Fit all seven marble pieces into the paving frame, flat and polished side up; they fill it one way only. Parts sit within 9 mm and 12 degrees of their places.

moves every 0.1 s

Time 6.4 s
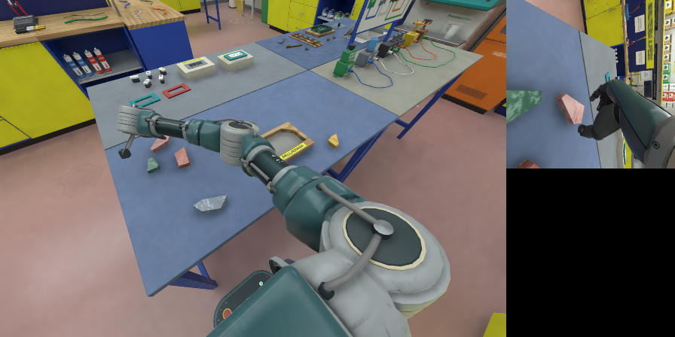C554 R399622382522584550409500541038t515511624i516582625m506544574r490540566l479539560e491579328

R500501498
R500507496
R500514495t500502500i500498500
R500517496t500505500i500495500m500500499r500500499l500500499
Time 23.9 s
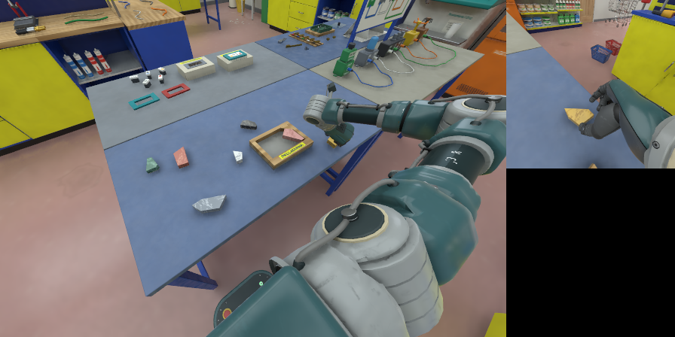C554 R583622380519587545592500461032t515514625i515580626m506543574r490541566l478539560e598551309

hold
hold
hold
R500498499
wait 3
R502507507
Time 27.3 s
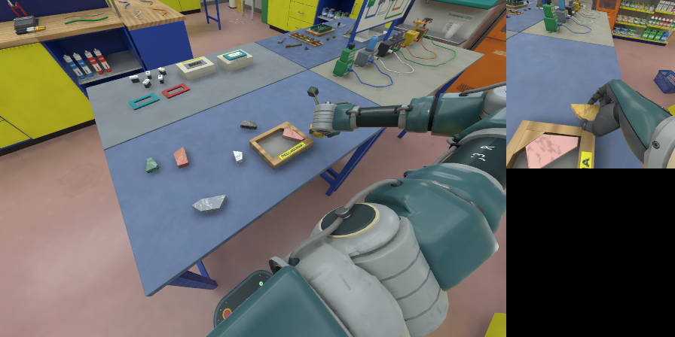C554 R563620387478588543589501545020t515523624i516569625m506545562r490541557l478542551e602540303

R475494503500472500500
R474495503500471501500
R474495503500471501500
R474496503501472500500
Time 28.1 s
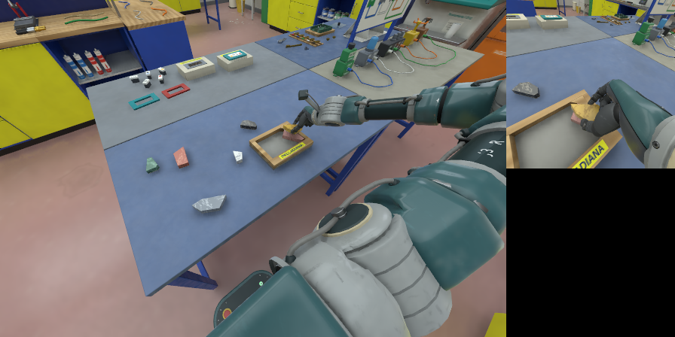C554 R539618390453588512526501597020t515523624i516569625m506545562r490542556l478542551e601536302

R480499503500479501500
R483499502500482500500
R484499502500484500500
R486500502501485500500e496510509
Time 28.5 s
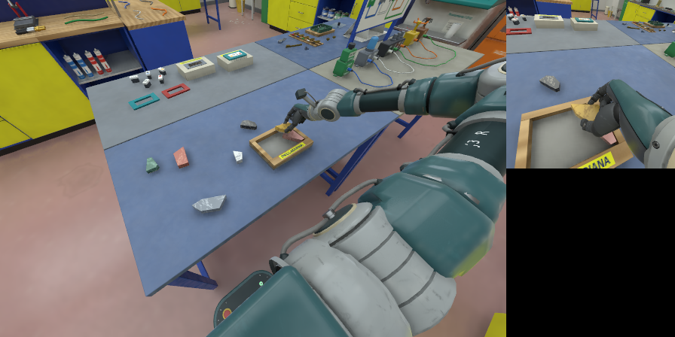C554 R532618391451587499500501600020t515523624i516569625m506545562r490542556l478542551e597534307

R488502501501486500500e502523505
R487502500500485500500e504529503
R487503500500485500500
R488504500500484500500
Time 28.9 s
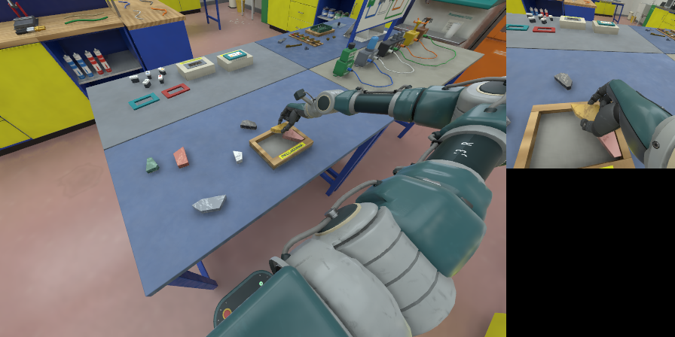C554 R527619391453587489479501598020t515523624i516569625m506545562r490542556l478542551e598544309

R490504500500486500500
R494502499501492500500t502515497r500501500
hold
hold
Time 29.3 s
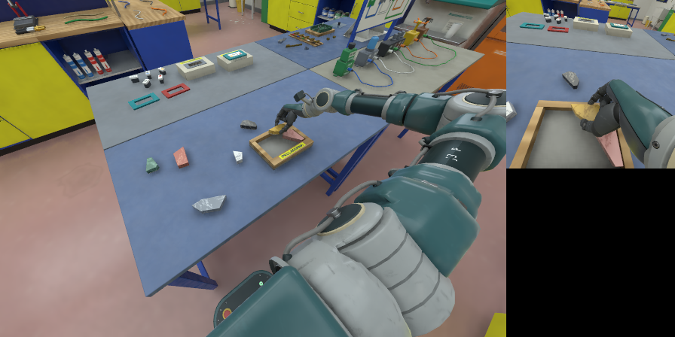C554 R526620391454587485469500595020t515523624i516569625m506545562r490543556l478542551e598550310

R500499498500500500500
hold
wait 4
R499499499
hold
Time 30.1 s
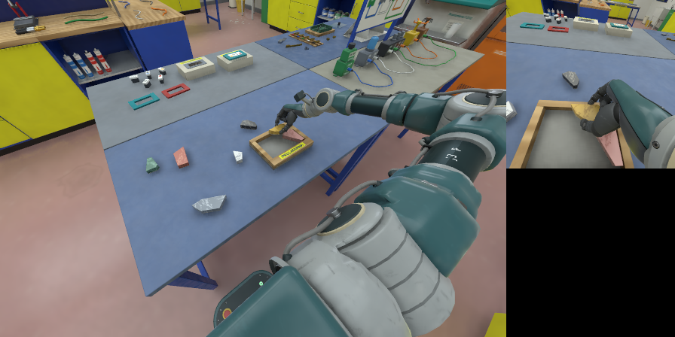C554 R526620391454587484469500595020t515523624i516569625m506545562r490543556l478542551e598550310

hold
R498501499499500500500
R497504499498501500500
R498504499
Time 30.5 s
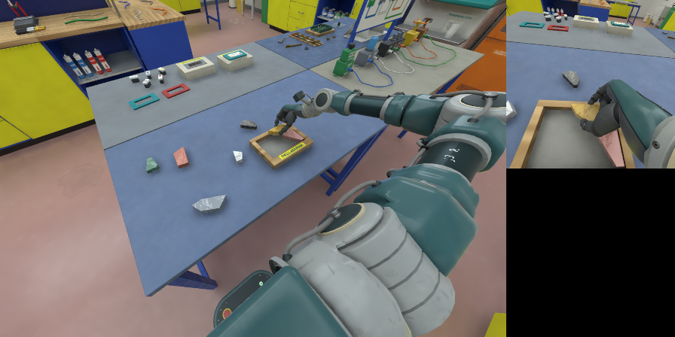C554 R525621391454587483469502595020t515523624i516569625m506545562r490543556l478542551e597551311

R499503499
R499503498
R500504498t503515497i501486497
R501503500
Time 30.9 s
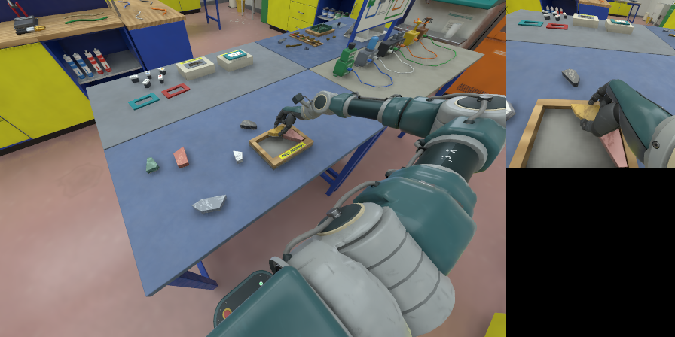C554 R525623391454587483470502595020t516523624i516569625m506545562r490543556l478542551e597552311

R503502502
R503501503
R503500503
hold
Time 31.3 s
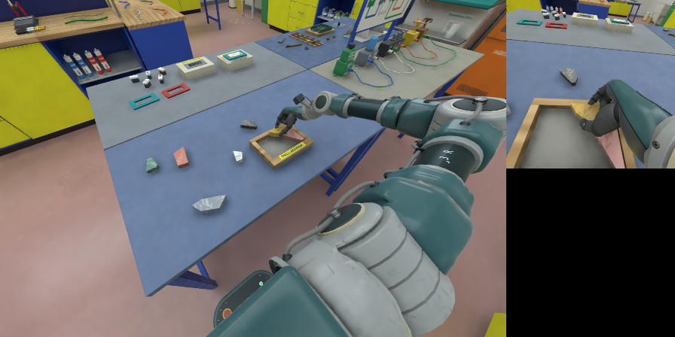C554 R527624393454587483469502595020t516523625i515569626m506545562r490543556l478542551e597554311

R501499500
hold
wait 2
R500500499t500511498i501489498
Rt500504499i500496499
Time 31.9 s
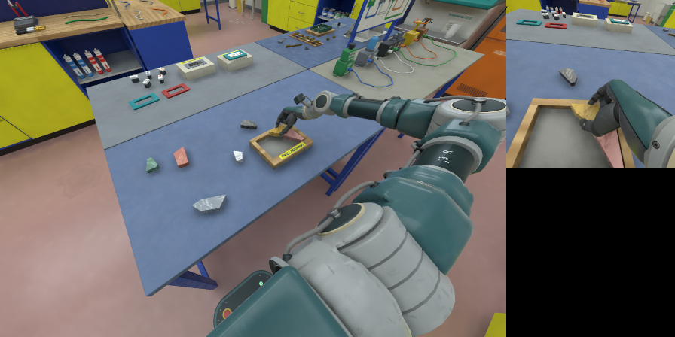C554 R527624393454587483469502595020t516522625i515569626m506545562r490543556l478542551e597554311

Rt500499500i500501500
Ri500502500
Rt501499500i500502500
Rt501498500i500503500
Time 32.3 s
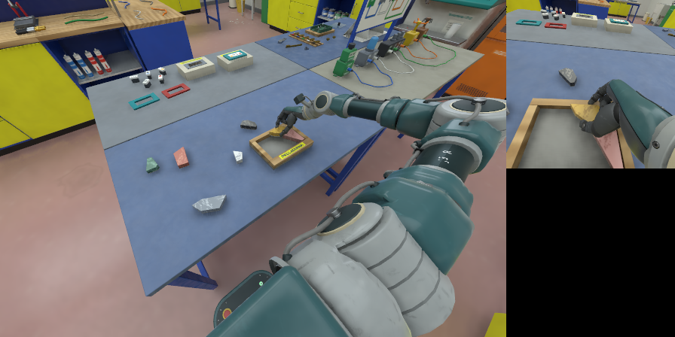C554 R527624393454587483470502595023t516520625i515571626m506545562r490543556l478542551e597554311

Ri500504500
Ri500504500
R499498498500499500500t500499500i500505500
R497492498500496500500t499494500i499512500m500499505r500499502l500499504
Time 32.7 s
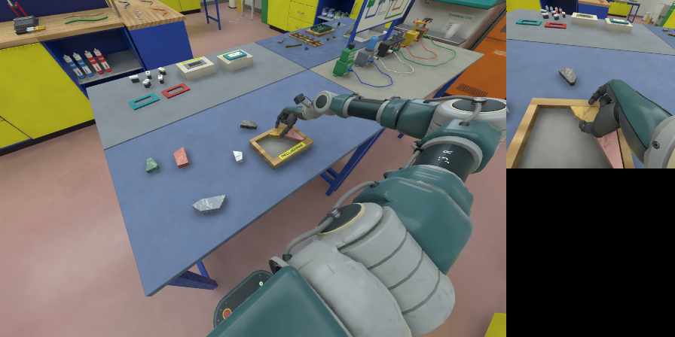C554 R527624393454587483469502595026t517519625i516574625m506545562r490543556l478542551e597554311

R494485498500492499500t499493500i499512500m500498507r500498506l500499503
R486479496501486497500i500506500m500499508r500499504l501498506
R477477494502482497500i500499500m500500506l500500503
R466479491502481497500m500500505r500500502l500500503
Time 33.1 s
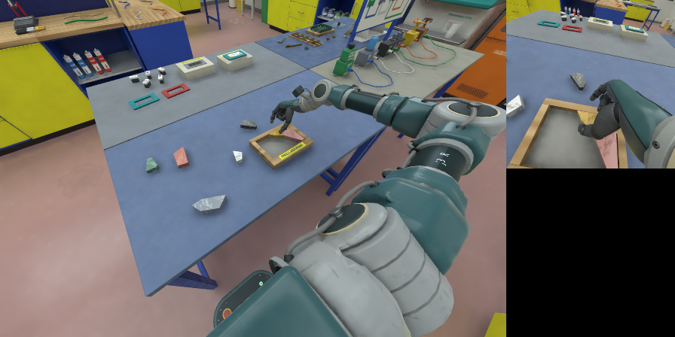C554 R522617392460589476452502588037t516512625i515584625m506544571r490541561l479540556e595558313

R458482488502481497500l500500502
R453485485502481497500r500500502
R452489485503481497500r500500502
R452492485503480497500r500500502l500500501
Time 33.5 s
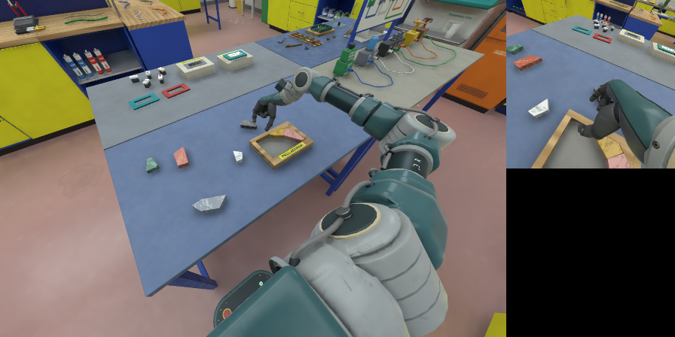C554 R504611386472591470430502571036t516511625i515582626m506543574r490541563l478540558e586570320

R451495485503480498500r500500502
R451497484503481498500e463517521
R451498484503481498500r500499501l501499501e462513519
R452498484503481499500r500499501
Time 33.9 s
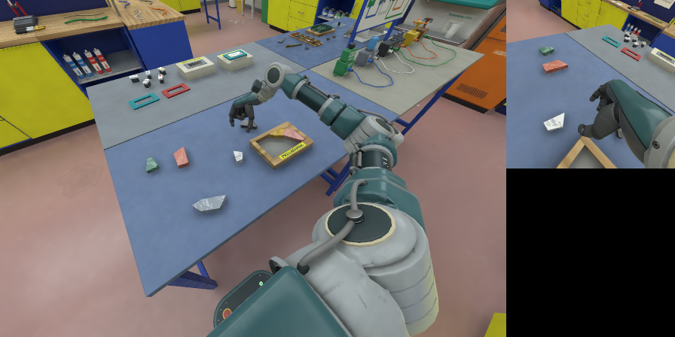C554 R484609380484593468412502548036t516511625i515582626m506543574r490541565l478539559e571578328

R452501484503481499500
R452502484504481499500
R451503484504481499500
R452503484504481500500
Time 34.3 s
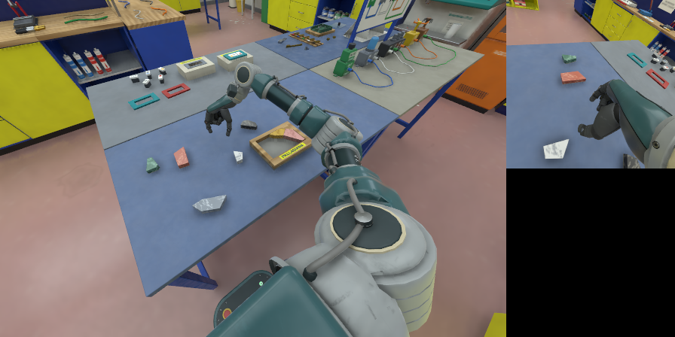C554 R464611374495595470402501521036t516511625i515582626m506543574r490540566l479539560e552582335

R452504484504480500500
R453506483505480500500
R453508483504481500500
R454510484504481500500
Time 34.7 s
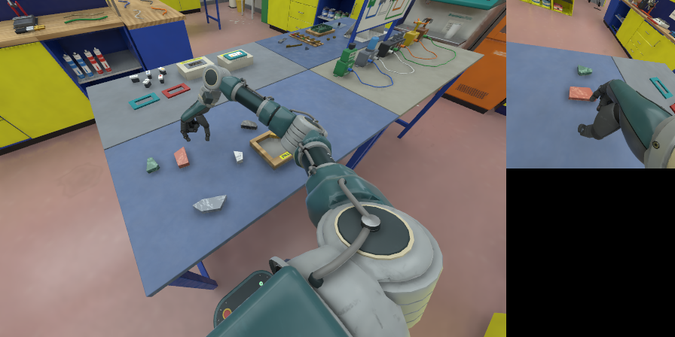C554 R445613368503597475400501492036t516511625i515582626m506543574r490540566l479539560e532583337

R456511485504481501500
R462513486504481502500
R470514488504482502500
R482513491504485501500
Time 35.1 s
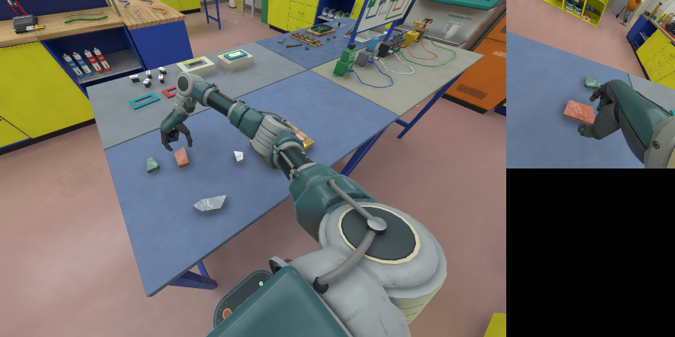C554 R429619363507598482406500465036t516511625i515582626m506543574r490540566l479539560e512582335

R491510495503488501500
R497506498
R499502498
hold
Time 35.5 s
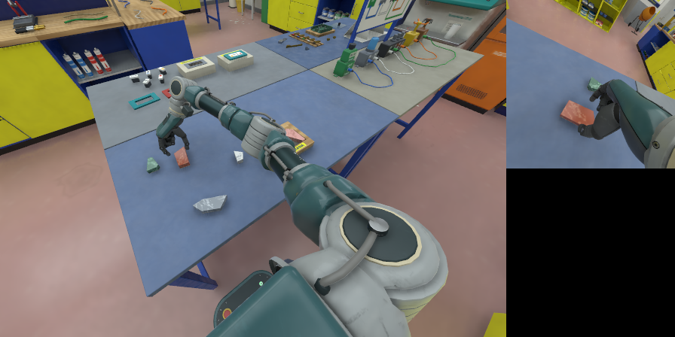C554 R426622362508599485411501455036t516511625i515582626m506543574r490540566l479539560e507581334

hold
hold
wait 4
R503505496500499500500
R505510493t499502500i500498500e506504501
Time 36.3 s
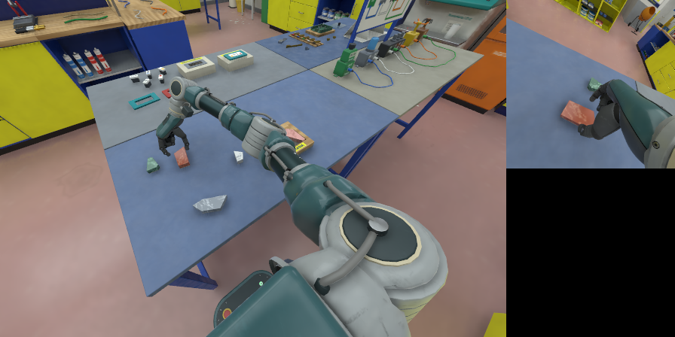C554 R426623362508599485411501455036t516511625i515582626m506543574r490540566l479539560e508582334

R504514494t499503500i500496500
R502514497t500508499i501492499m500500498r500500498l500501498
R500512498t500503500i500496500m499500500r499500500l500501500
R499508498t500504500i500495500m500500501r500500501
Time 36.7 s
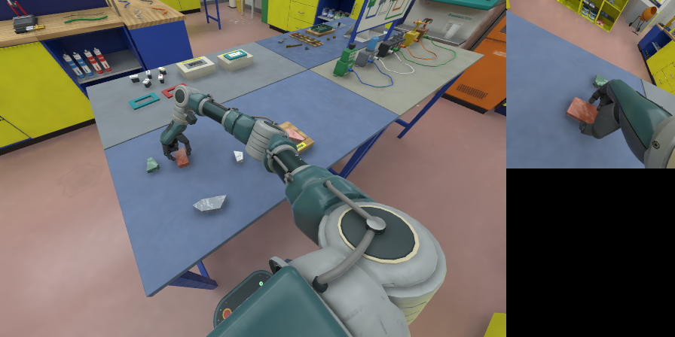C554 R427629361508598485411501455027t515517624i516575625m506543573r490540565l479539559e509584334

Rt500503500i500496500m500500501r500500501l500500501
Rt500504500i500495500
Rt500500499i499500500
Rt500505499i500495499m500500499r500500499l500500499
Rt500511498i501489498m500500497r500500497l500500497
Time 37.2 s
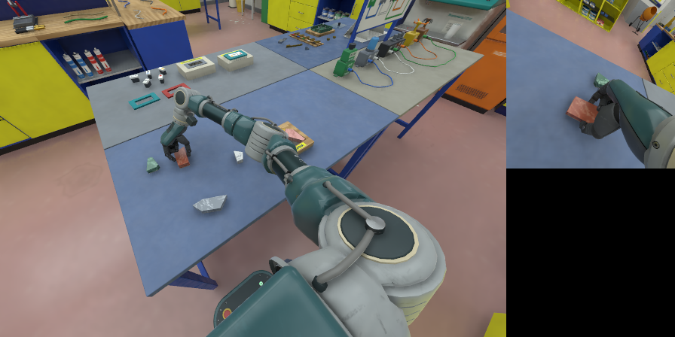C554 R427630361508599485411500455025t515518624i515573625m506543574r490540565l478540559e509584333

Rt501515498i502486497l501500497
Rm500500497r500500497
Rt501515498i502486497m500500497r500500497l501501498
R501498499m500500497l500500498
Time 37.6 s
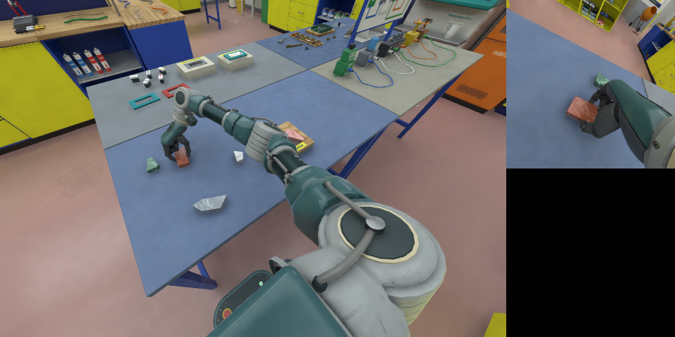C554 R427630361508599485411500455023t515520624i516572625m506543569r490540562l479540556e509584333

R504493499500503500500m500500497r500500497l500500498
R508488500500508500500i501485497m500500497r500500497l500500498
R517485501501516500500
R525484502501524500500t501514497m500500497r500501498l500501498
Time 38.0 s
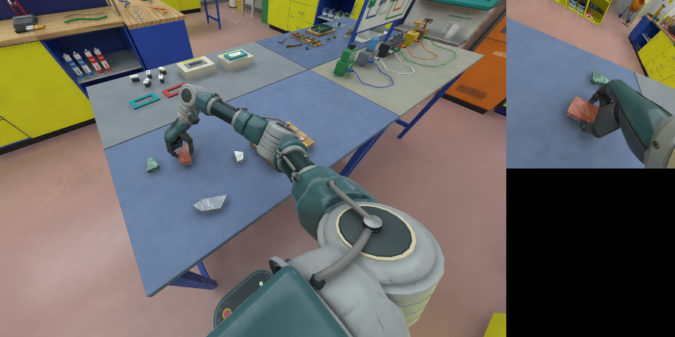C554 R433625361506599484405501470023t515520624i515572625m506543566r490540559l479540553e518586335

R529486503500528501500
R530489503500529501500
R530491503500529500500m500501498r500501499l500501498
R530492503500529500500
